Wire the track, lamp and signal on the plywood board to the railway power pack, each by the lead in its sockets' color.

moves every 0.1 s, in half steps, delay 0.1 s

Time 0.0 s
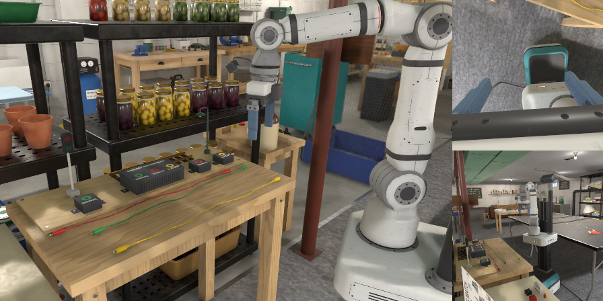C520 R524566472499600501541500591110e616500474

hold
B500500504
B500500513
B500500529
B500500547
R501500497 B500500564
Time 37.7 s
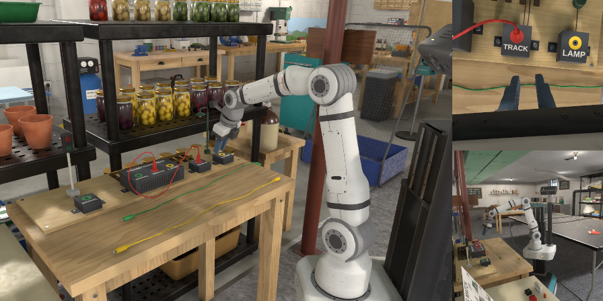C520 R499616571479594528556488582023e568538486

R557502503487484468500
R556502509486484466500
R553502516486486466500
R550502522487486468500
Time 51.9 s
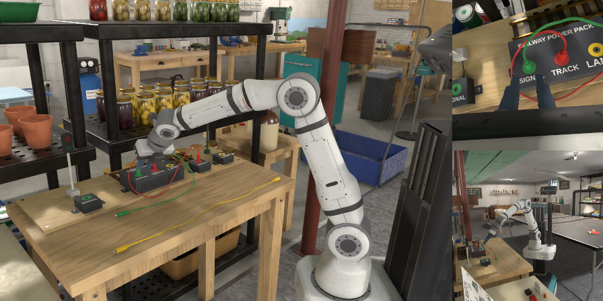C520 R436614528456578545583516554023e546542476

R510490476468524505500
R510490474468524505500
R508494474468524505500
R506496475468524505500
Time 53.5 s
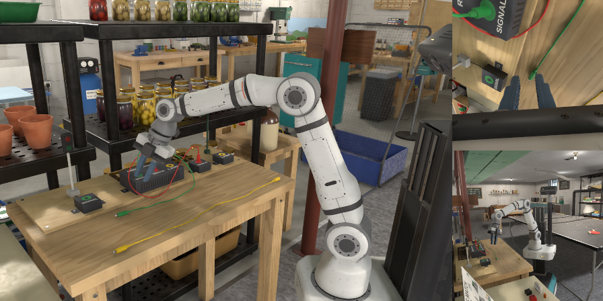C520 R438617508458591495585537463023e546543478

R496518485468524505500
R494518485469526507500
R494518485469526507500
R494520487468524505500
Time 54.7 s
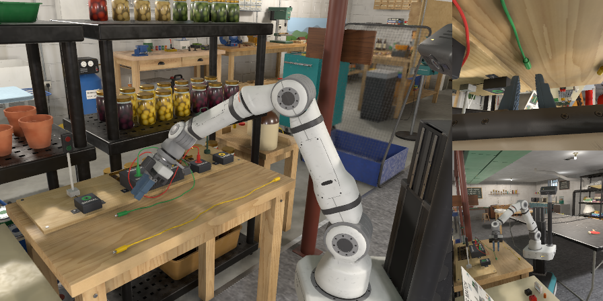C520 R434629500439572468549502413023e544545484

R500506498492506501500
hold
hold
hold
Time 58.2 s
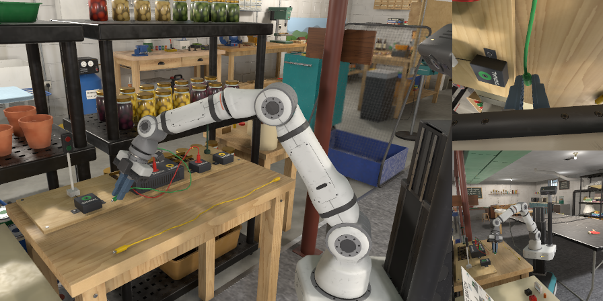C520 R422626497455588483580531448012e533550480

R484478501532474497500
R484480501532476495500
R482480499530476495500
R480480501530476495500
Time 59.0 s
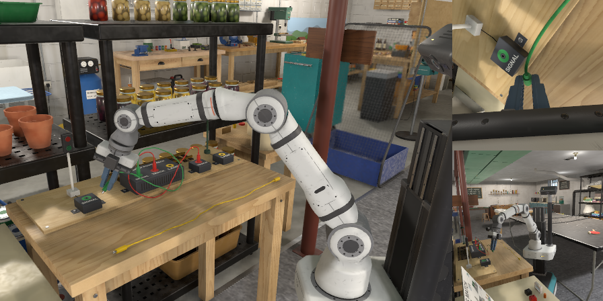C520 R413618497462592509592538495012e526554475

R476494502532476497500
R476494504530476497500
R477498506530476495500
R475500506530476495500
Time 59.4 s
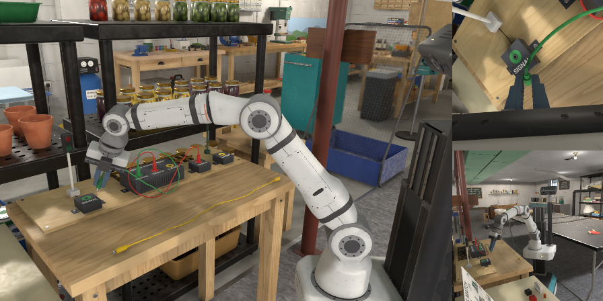C520 R408617498462590523592534519012e522557472

R477502508530476497500
R479504507530476497500
R479506507532476495500
R479508507532476495500
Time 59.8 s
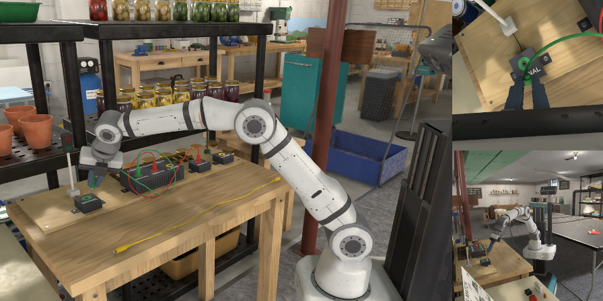C520 R404618499460585535588524541012e519559470

R481510507530476497500
R483510509530476497500
R483510509530476495500
R485510508528478496500
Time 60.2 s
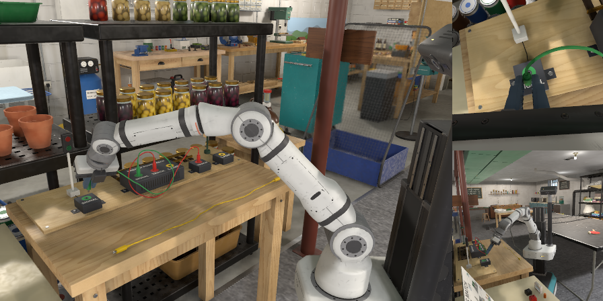C520 R400620501456577545579510560012e517561468

R489510506522482497500
R491508506518484499500
R487512508512490498500
R487514510506496499500
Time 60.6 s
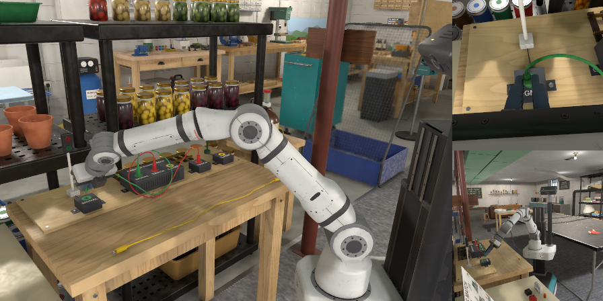C520 R397622502451572550572500569012e516562468

R491510507
hold
hold
hold
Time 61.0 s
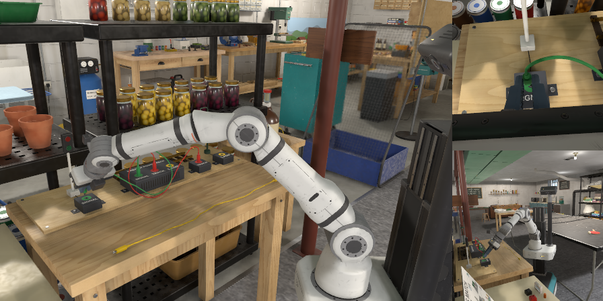C520 R396623503451571551572500569012e515563468

R503508504502500502500
R505516505504500501500
R505520503
R502516502502500500500
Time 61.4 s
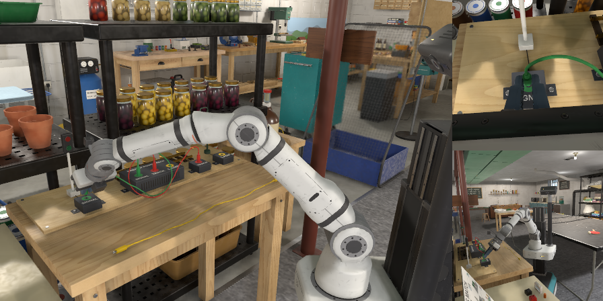C520 R396626504451570552572499569012e515563468

R500510500
R500504500
hold
hold
R500510500
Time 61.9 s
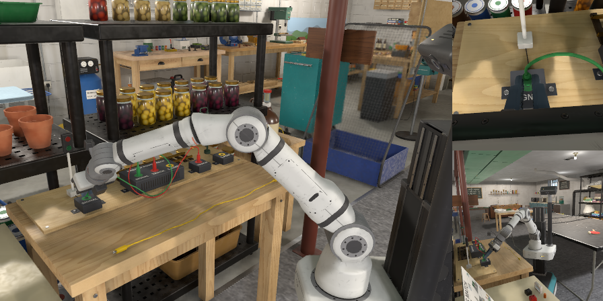C520 R396627504451570553572498569012e514563468

R500516500
R500522500
R500522500
R500524500
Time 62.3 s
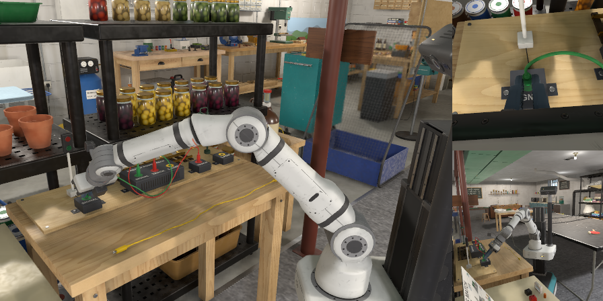C520 R396628504450569553572499569012e514563468

R500522500
R500524502
R500526502
R500528502
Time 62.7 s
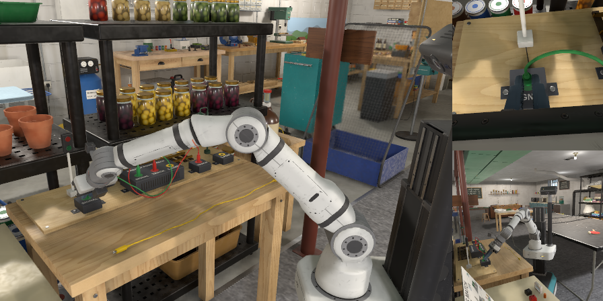C520 R396629504450568553572499569012e514564468

R500526502
R500516500
R502506500
R502500500
R502496500
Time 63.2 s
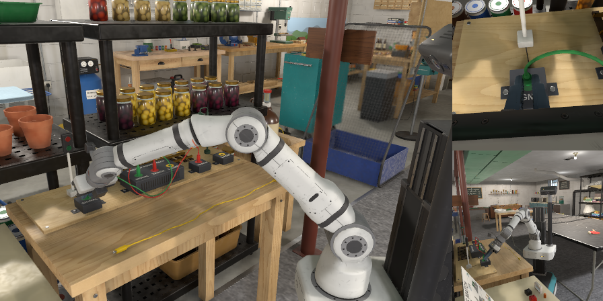C520 R396629504450569553572499569012e514564468

hold
hold
R502496500500500500511
hold
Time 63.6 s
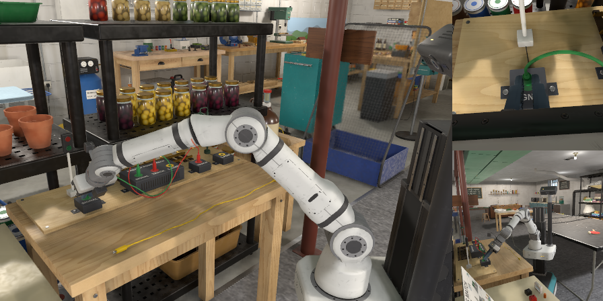C520 R396629504451570552572499569012e514564468

hold
hold
R507490493
R519472479
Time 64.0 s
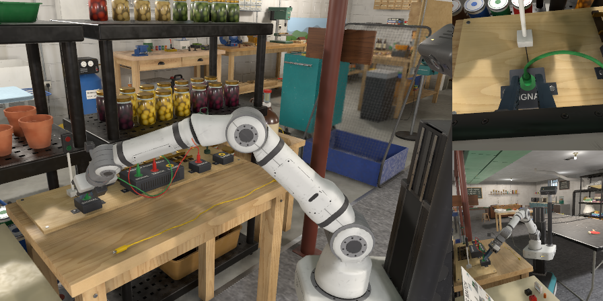C520 R396628504451570552572499569023e515563468

R528460469494504501500
R530462469484512501500
R526470472474518500500
R526474472467522499500
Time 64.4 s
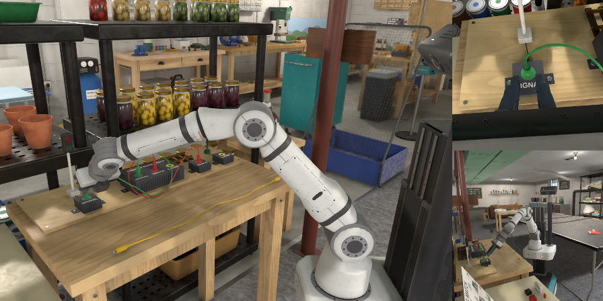C520 R402621498453573550576504565023e520558466

R528478469467522499500
R528482469467522499500
R529488467467522499500
R531492469467524499500
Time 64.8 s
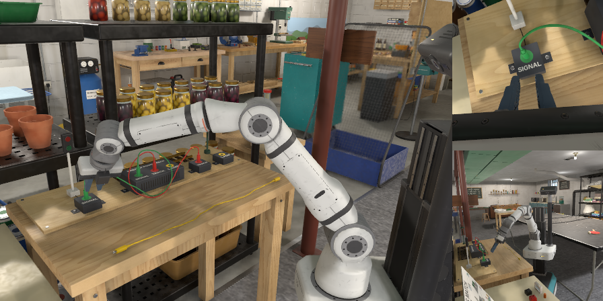C520 R407617492460584538585517550023e523556466

R533496468467524499500
R531500469468522501500
R531500469466522501500
R531498469465522499500
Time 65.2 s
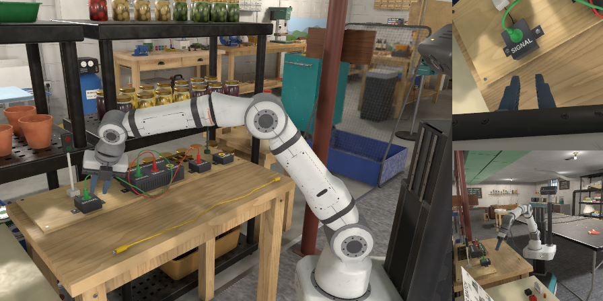C520 R414617485465591523591527530023e527553467

R531500469467522499500
R531500467467522499500
R533500466467522499500
R531500469468522501500
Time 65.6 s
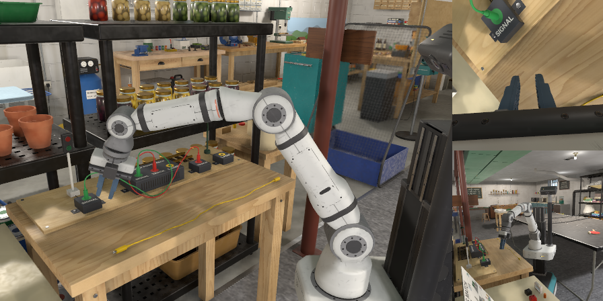C520 R421617478468594506594532508023e532549468

R532500471468522501500
R532500471467524499500
R532502471467524499500
R531502469467522499500
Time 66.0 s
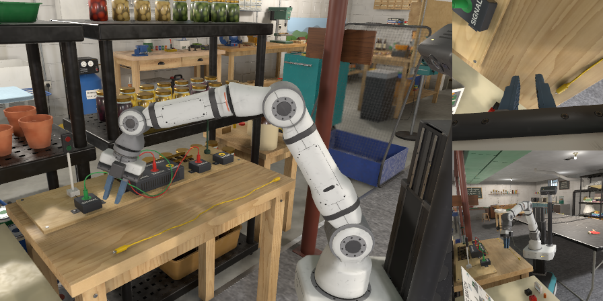C520 R427617472467594490594531485023e538546469

R532504471468522501500
R532506471468522501500
R532508473467522499500
R530510473467522499500
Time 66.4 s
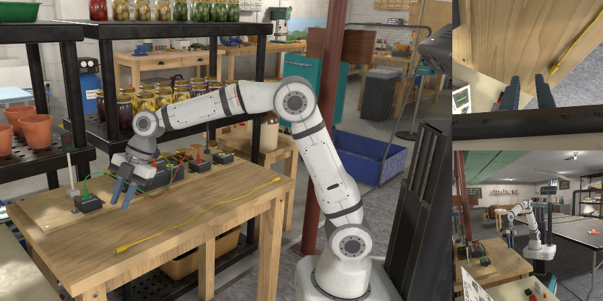C520 R433618467464590476590527466023e543543469

R530516475468522501500
R531520477468522501500
R527524481468522501500
R522528484469520499500
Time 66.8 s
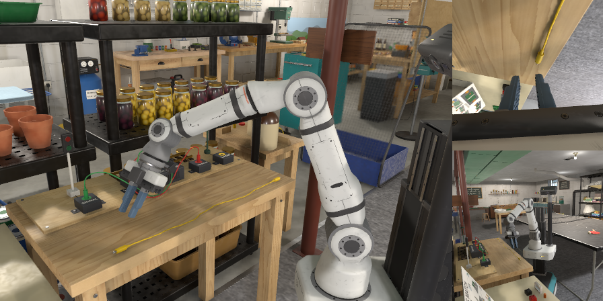C520 R440622461458581460582515445023e550540470

R517528491472518500500
R510526496478516499500
R506522499482514501500
R504518499486510500500
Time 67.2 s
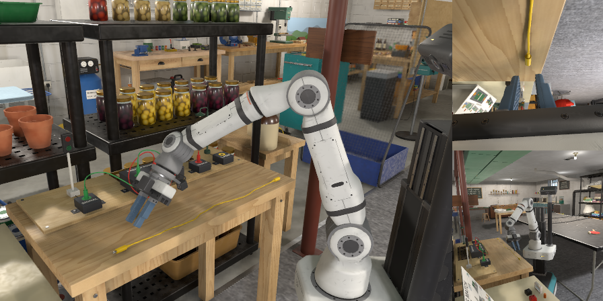C520 R443627459452573451574504433023e550540471

R502510502492506499500
hold
R500500500
hold
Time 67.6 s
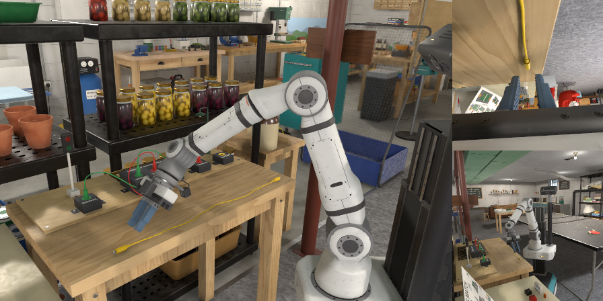C520 R443629459451571449572500430023e549541472

hold
R490514489
R480530479500502500500
R476538473
R478534477
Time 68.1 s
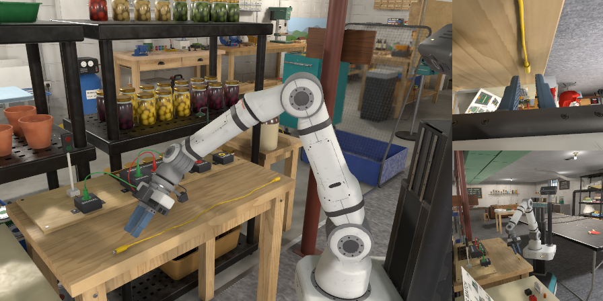C520 R440634456450571450571500430023e545542471

R481530481500502500500
R483526484
R488520488
R493514491
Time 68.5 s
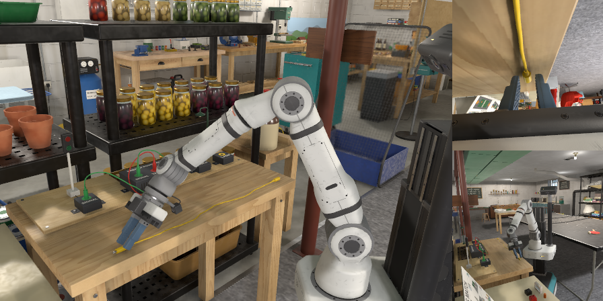C520 R437639452450571450570500429023e541544470

hold
hold
R500502500500500500478
hold
hold
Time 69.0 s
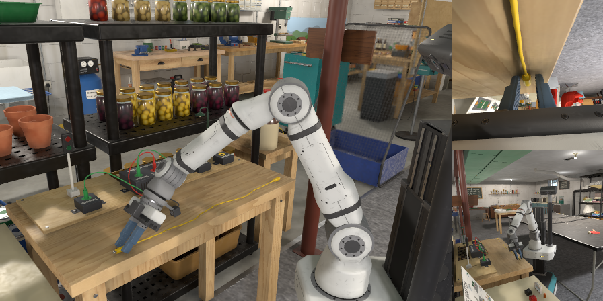C520 R436641452450571450570500429022e539545470

hold
hold
hold
R500498500
R500478500504496499500
